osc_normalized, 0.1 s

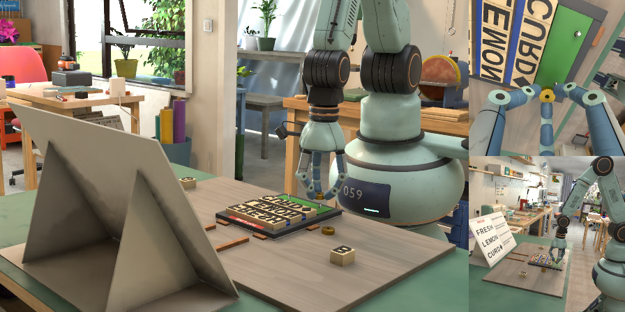R 318 52 67, 1 0 -100, -98 22 -1, 20, tips 0 -18 146, 16 10 146, -16 9 146. Base. Camera 1264 735 412, -69 -68 -23, -70 71 2

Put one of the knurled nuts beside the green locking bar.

[-0.014, -0.008, -0.004, 0.000, -0.001, 0.038, 0.92, 0.000, 0.000, 0.000, 0.000, 0.000, 0.000, 0.000, 0.000, 0.000, 0.000, 0.000, 0.000]
